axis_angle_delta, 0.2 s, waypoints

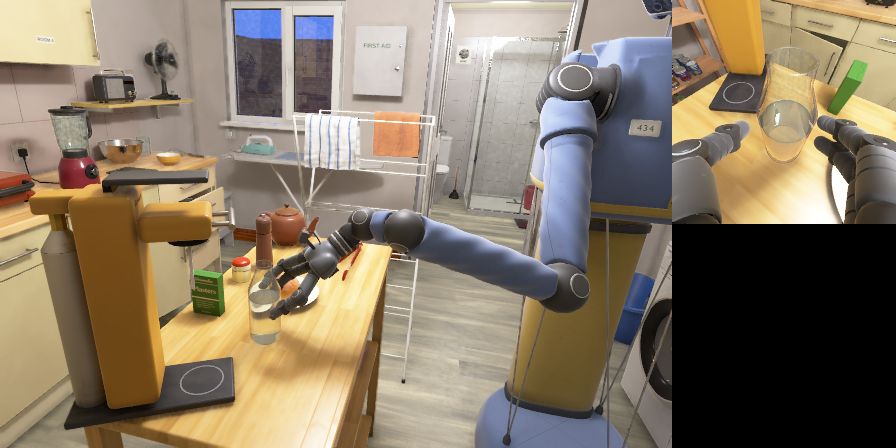R 647 -897 105, 40 -68 -62, -86 -51 -1, 87, tips 0 -57 177, 15 53 178, -15 53 178. Camera 1389 -587 572, -92 -21 -34, -24 97 3

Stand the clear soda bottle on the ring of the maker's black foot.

position: 1.0 -1.4 -1.4; rotation: -0.71 -0.53 -0.46 0.5; gripper: 8.3; thumb: 0.0 0.3 0.0; index: 0.0 -0.2 0.0; middle: 0.0 -0.2 0.0
